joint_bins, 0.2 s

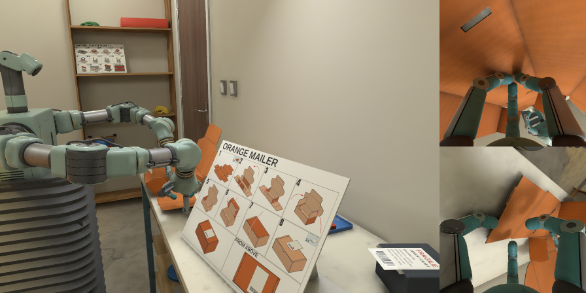R joints 90 50 -96 82 -84 82 92, 549 -235 24, 0 52 -85, 0 85 52, 49, tips 0 -35 133, 27 16 132, -27 15 132. L joints 95 26 -103 90 -96 61 46, 561 13 17, 13 -45 -89, 99 6 11, 7, tips 0 13 146, 8 -4 144, -11 -6 146. Torso joints 251. Base. Camera 408 -1239 451, 26 94 -23, 96 -27 -2

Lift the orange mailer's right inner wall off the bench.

136 125 125 136 124 127 141 64 128 129 128 128 128 128 128 128 128 128 128 128 128 128 128 128 63 128 128 128 128 128 128 128 128 128 128 128 128 128
